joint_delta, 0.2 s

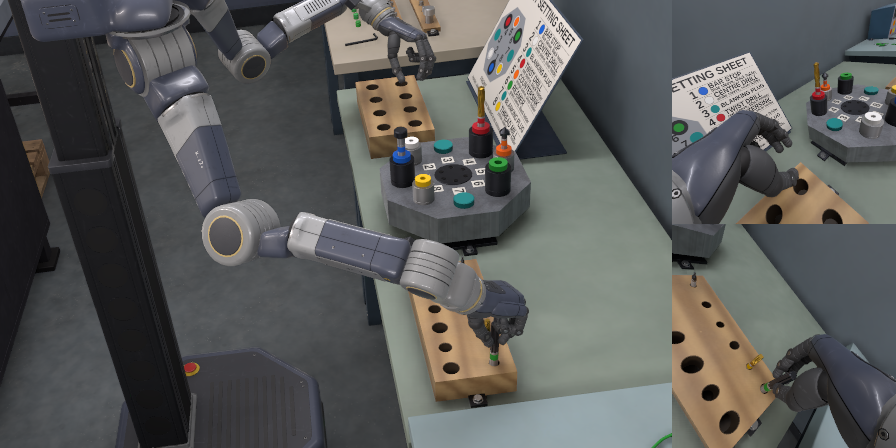R joints 58 48 -36 47 61 -69 -66, 545 -488 880, 5 2 -100, 90 43 5, 4, tips 15 38 124, 24 57 125, 6 57 125, -9 40 59, -21 39 53. L joints 48 34 -25 70 66 -83 -39, 541 288 952, -1 -48 -88, -90 39 -20, 30, tips 15 -25 124, 24 -69 125, 6 -69 125, -10 -40 66, -22 -39 60. Torso joints 663. Base. Camera 302 -1462 1820, 2 81 -58, 99 -8 -9

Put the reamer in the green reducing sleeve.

R511515503556490454549496t501514496i498494498m499494498r500501499l500501499 Lt500501500i500499500m500500500r500500500l500500500 B500500500
